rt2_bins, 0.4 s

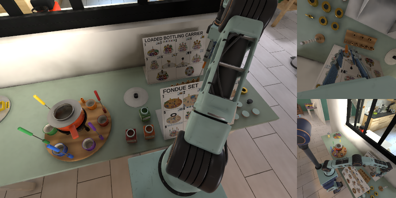R 550 -370 225, -4 1 -100, -60 80 3, 28. Base. Camera -11 118 750, 55 -13 -83, -23 -97 0

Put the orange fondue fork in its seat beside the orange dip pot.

0 128 128 121 128 128 128 204 128 128 128
